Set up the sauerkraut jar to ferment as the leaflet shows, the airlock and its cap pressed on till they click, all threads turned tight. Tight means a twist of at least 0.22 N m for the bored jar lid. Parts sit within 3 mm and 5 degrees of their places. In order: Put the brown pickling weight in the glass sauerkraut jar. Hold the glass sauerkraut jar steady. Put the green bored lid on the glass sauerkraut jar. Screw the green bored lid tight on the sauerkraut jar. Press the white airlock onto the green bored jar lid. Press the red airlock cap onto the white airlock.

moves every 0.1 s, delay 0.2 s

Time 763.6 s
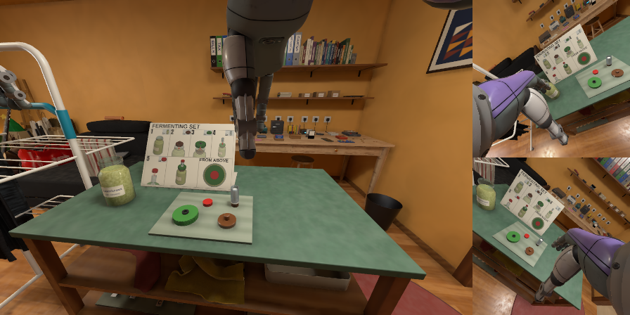C520 R503510301500600500500500600096t515488623i521606624m504606625r487607622e573491277 L411500306500600500500500400096t515512623i521394624m504394625r487393622e387495225 E500520

hold
R500498500 L500498500
R500493499e498498503 L500493499e501492498
R500486499e497493504 L500486499e501485496
R500481499e497487502 L500480499e502478496
R500476499501500500500e496484501 L500476499e503475496
R500472500e495481499 L500472499501500500500e505473497
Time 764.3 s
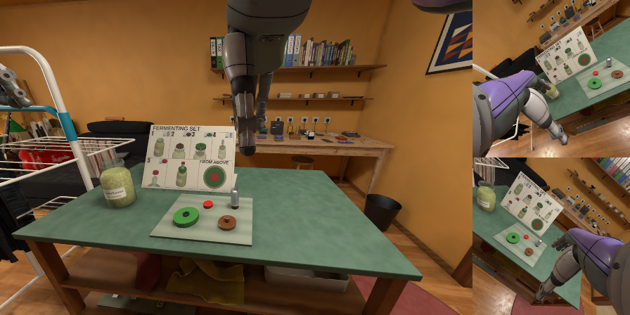C520 R503509302500600500500500600096t515488623i521606624m504606625r487607622e572493279 L411499307500600500500500400096t515512623i521394624m504394625r487393622e388494225 E500520

R500475500e496481498 L500475500e504476497
R500481500e498483499 L500481500e502479498
R500482500e499483499 L500482500e501479498
R500480500e499482498 L500480500e502478498
R500479500e498482498 L500479500e502478499
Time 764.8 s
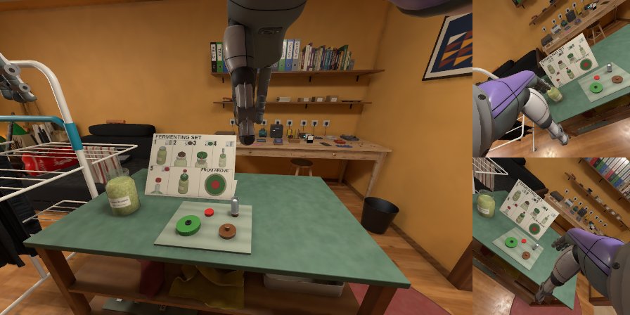C520 R503507304500600501500499600096t515488623i521606624m504606625r487607622e570494281 L411498309500600501500501400096t515512623i521394624m504394625r487393622e390492226 E500520

R500479500e498482498 L500479500e502478499
R500479500e499481498 L500479500e502478499
R500481500e499482498 L500481500e501479498
R500481500e499481498 L500481500e502478498
R500479500e499480497 L500479501e502477498
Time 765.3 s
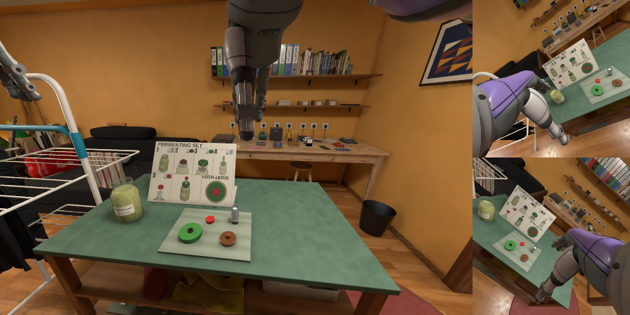C520 R503507306500600501500499600096t515488623i521606624m504606625r487607622e569496282 L411497311500600501500501400096t515512623i521394624m504394625r487393622e391492228 E500520

R500480500e499481498 L500480501e502477499
R500482501e500482498 L500482501e501478499
R500487501e501484499 L500487501e499481498
R500493502499500500500e501491501 L500493501499500500500e498487499
R500499502 L500500502
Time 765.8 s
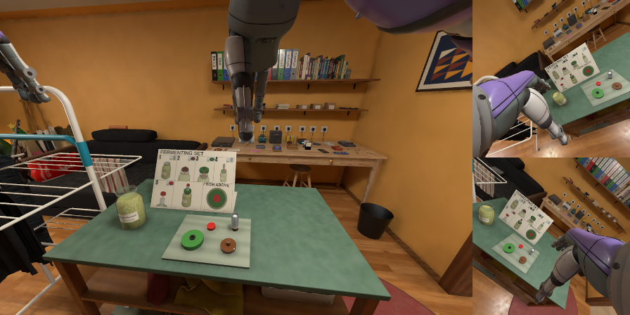C520 R503508309500600501500499600096t515488623i521606624m504606625r487607622e569497284 L411498314500600501500501400096t515512623i521394624m504394625r487393622e392491230 E500520

R500501501
hold
hold
hold
hold
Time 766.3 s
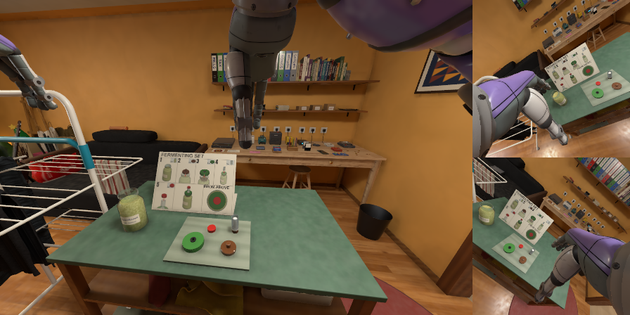C520 R503510311500600500500500600096t515488623i521606624m504606625r487607622e569498285 L411501316500600500500500400096t515512623i521394624m504394625r487393622e391491231 E500520

B502503500
B505507501
B507511501
B509514502
B512518502
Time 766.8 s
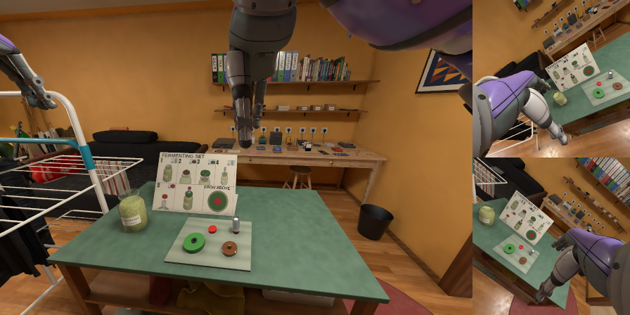C520 R503510311500600500500500600096t515488623i521606624m504606625r487607622e570498285 L411500316500600500500500400096t515512623i521394624m504394625r487393622e391491231 E500520

B514522502
B516524502
B518527503
L499500500 B520530504
B520532504
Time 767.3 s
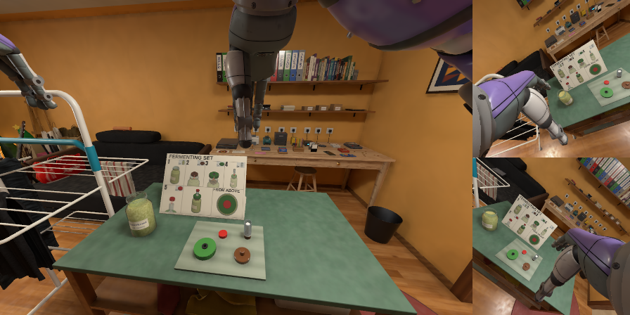C520 R503510311500600500500500600096t515488623i521606624m504606625r487607622e569498285 L411501316500600500500500400096t515512623i521394624m504394625r487393622e391491231 E500520

B522534503
B523536503
B524537504
B525538505
B526539504
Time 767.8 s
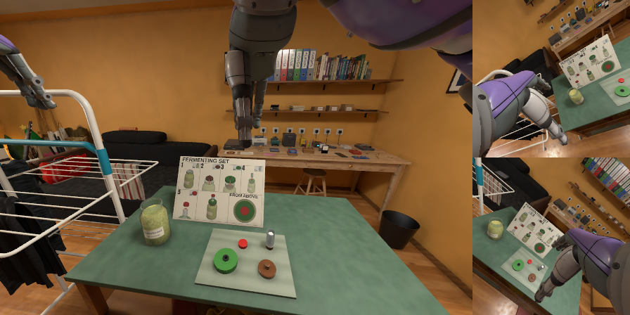C520 R503510311500600500500500600096t515488623i521606624m504606625r487607622e571498283 L411501315500600500500500400096t515512623i521394624m504394625r487393622e393491230 E500520

B525538504
B526539504
B525538504
B524538504
B524537504
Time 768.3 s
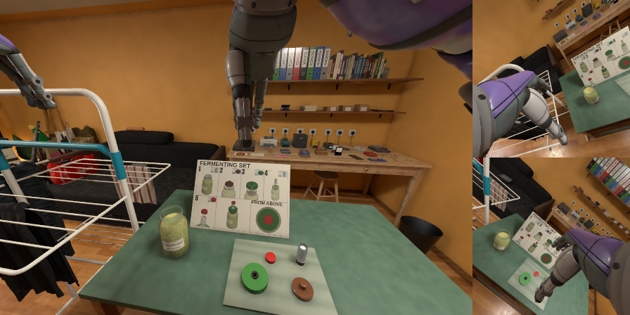C520 R503510311500600500500500600096t515488623i521606624m504606625r487607622e569498285 L411501316500600500500500400096t515512623i521394624m504394625r487393622e391491231 E500520

B522534504
B521533504
B520531503
B519529503
B517525503
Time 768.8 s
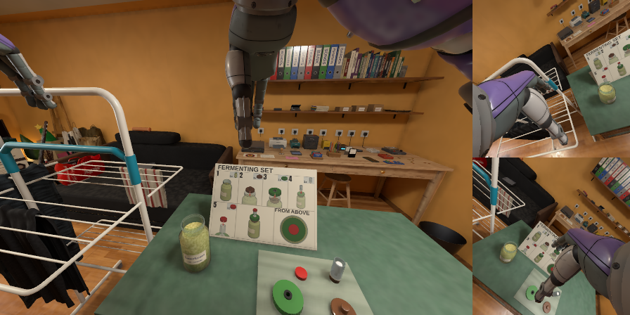C520 R503510311500600500500500600096t515488623i521606624m504606625r487607622e571498284 L411501315500600500500500400096t515512623i521394624m504394625r487393622e393491230 E500520

B515522502
B512519502
B510515502
B508512502
B506508501
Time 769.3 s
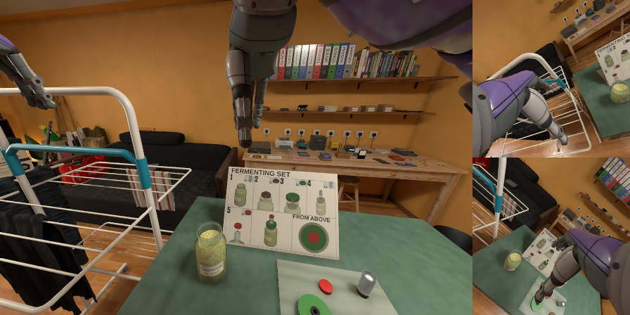C520 R503510311500600500500500600096t515488623i521606624m504606625r487607622e570498285 L411501315500600500500500400096t515512623i521394624m504394625r487393622e391491231 E500520

B503505500
hold
hold
hold
hold
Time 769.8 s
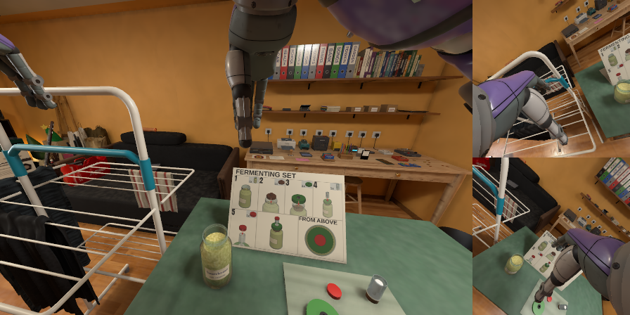C520 R503510311500600500500500600096t515488623i521606624m504606625r487607622e569498285 L411501315500600500500500400096t515512623i521394624m504394625r487393622e391491231 E500520

hold
hold
hold
E499501
E484517
E459544
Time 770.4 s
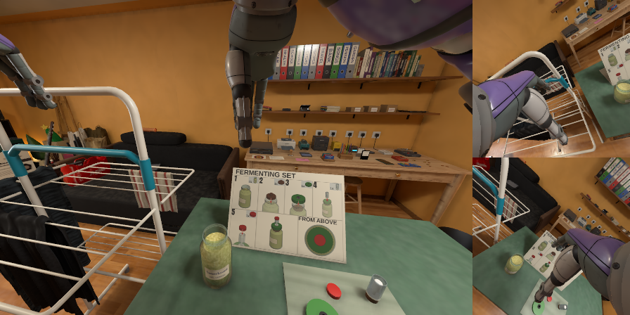C520 R503510311500600500500500600096t515488623i521606624m504606625r487607622e569498285 L411501315500600500500500400096t515512623i521394624m504394625r487393622e391491231 E500520

E432573
E419587
E426579
E452552
hold
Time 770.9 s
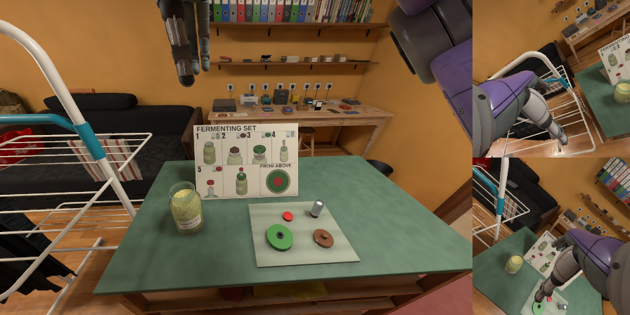C537 R481504310500600500474500596096t515488623i521606624m504606625r487607622e552492303 L391494290500600500527500404096t515512623i521394624m504394625r487393622e394485203 E484537

hold
hold
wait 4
Ri499500500m500491500r500498500
Ri497500500m500470494r500475500
Ri495500500m501448474r501445484
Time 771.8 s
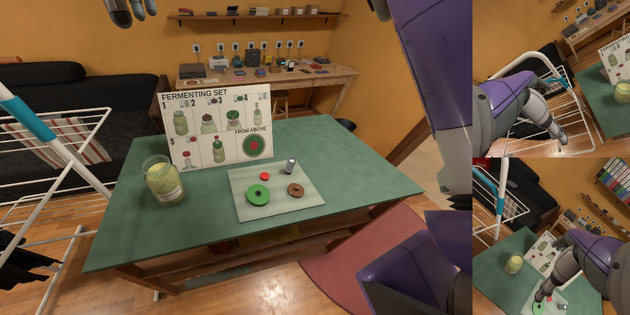C544 R471501308500600500462500593096t515488623i521606624m504606625r487607622e542489310 L384492278500600500538500408096t515512623i521394624m504394625r487393622e398482192 E477544

Ri495500500m502450454r502442458
Rm502471458r503464447
Rm501491476r501490465
Rr501499485
Rm500500498r500499495
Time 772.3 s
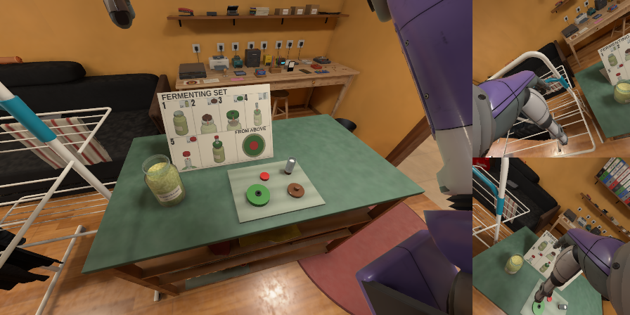C544 R471501308500600500462500593072t515488623i515605624m506545582r489541582e542489310 L384492278500600500538500408096t515512623i521394624m504394625r487393622e398482192 E477544

Rt500501500i500496501r500499498
R506504505t500506502i500488502r500500499e509501501 L503507502501499499500
R513510512500499500500t500511501i500483501e523503503 L507516504503499497500
R524518519500498500500t500515501i500486501e539506503 L512527507505498493500
R534526523500497500500i500489500e550514504 L515537510507496490500
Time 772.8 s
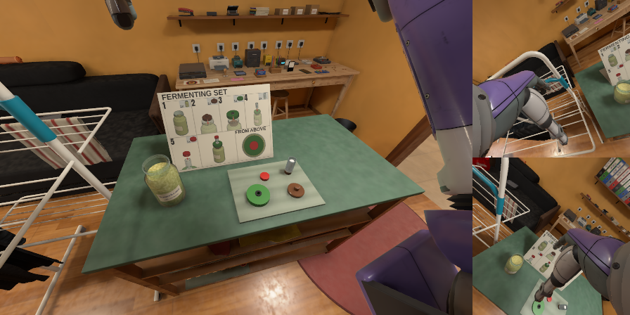C544 R472502309500600500462500592067t515490624i515600625m506544575r490540566e544489310 L385493278501600501539500408096t515512623i521394624m504394625r487393622e398483191 E477544

R541531523500496500500t500510500i500488500 L517545511509495488500
R544534522500495500500t500511500i500489500 L519548512510495487500
R544536519500495500500t500511500i500489500 L519549512511495486500
R544536516500495500500t500510500i500495500 L519549512512494485500
R544537513500495500500t500509500i500494500 L519550511513494483500
